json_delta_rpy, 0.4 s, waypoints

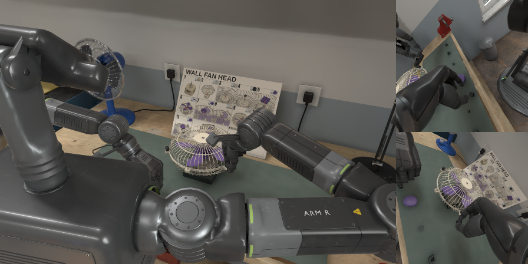R 355 -263 171, -1 0 -100, 89 46 -1, 1, tips 17 36 124, 16 60 126, 7 45 63, -10 43 56, -22 42 51. L 298 -28 80, 0 0 -100, 21 98 0, 12, tips 15 -28 124, 15 -66 126, 6 -43 74, -10 -40 66, -22 -39 60. Base. Camera -286 -301 714, 82 17 -55, 20 -98 -1

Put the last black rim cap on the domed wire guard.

{"right": {"position": {"x": 0.2, "y": 1.1, "z": 0.0}, "grip": 0.00, "thumb": {"thumb_x": 0.0, "thumb_y": 14.0, "thumb_z": -5.0}, "index": {"index_x": 2.5, "index_y": -15.6, "index_z": -5.1}, "middle": {"middle_x": 0.0, "middle_y": -0.5, "middle_z": 0.6}, "ring": {"ring_x": -0.2, "ring_y": -0.2, "ring_z": 0.2}, "little": {"little_x": 0.3, "little_y": 0.0, "little_z": 0.0}}, "left": {"position": {"x": 3.1, "y": 3.2, "z": -45.3}, "thumb": {"thumb_x": 0.2, "thumb_y": -0.3, "thumb_z": 0.0}, "index": {"index_x": -0.1, "index_y": 0.4, "index_z": -0.1}, "middle": {"middle_x": -0.1, "middle_y": -0.1, "middle_z": 0.2}, "ring": {"ring_x": 0.0, "ring_y": 0.0, "ring_z": -0.3}, "little": {"little_x": 0.2, "little_y": -0.1, "little_z": 0.0}}, "base": {"forward": 0.0, "left": 0.1, "turn_left": 0.0}}
